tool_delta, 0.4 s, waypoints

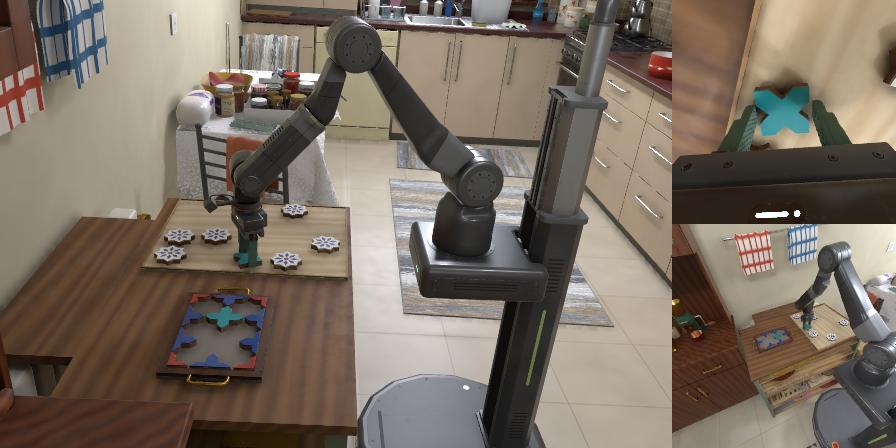R -175 761 1349, 0 100 0, -42 0 91, 61. Base. Camera 787, 2 44 90, 100 -5 0

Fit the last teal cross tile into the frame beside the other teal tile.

R500500501499500500482 B500500500
